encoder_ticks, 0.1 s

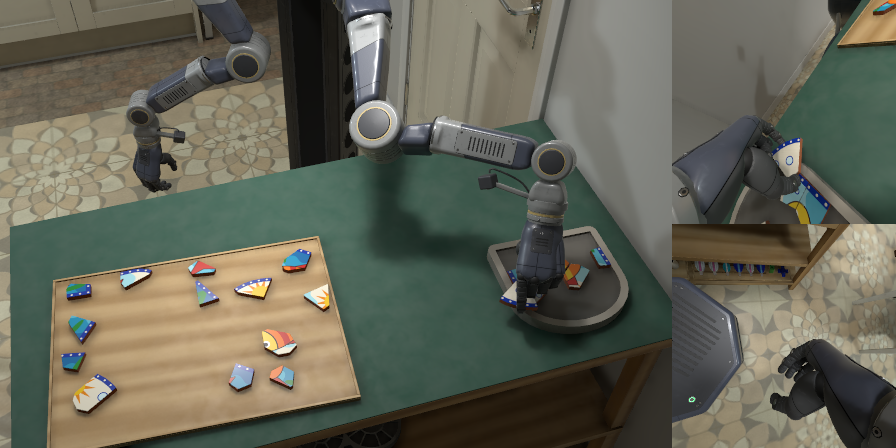R joints 87 -23 -22 79 -7 -57 -62, 171 -294 544, -56 0 -83, 83 0 -56, 32, tips 15 23 124, 21 70 125, 4 70 125, -12 70 122, -28 73 109. L joints 39 65 70 61 -23 -85 -77, 378 680 880, 0 -1 -100, -95 -30 0, 32, tips 16 -15 124, 15 -81 125, 6 -45 63, -10 -43 56, -22 -42 51. Torso joints 570. Base. Camera 1272 820 1984, -59 -33 -74, -48 88 -2
3034,1788,1792,2946,1966,1405,1344,32,15,23,124,21,70,125,4,70,125,-12,70,122,-28,73,109,2487,2792,2849,2741,1785,1078,1172,32,16,-15,124,15,-81,125,6,-45,63,-10,-43,56,-22,-42,51,570,0,0,2048

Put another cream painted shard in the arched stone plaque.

3034,1789,1792,2945,1966,1404,1345,31,15,23,124,21,70,125,4,70,125,-12,70,122,-28,72,109,2598,2822,2825,2611,1780,1105,1149,17,17,-27,123,16,-69,124,6,-45,62,-10,-43,56,-22,-42,51,571,0,0,2048
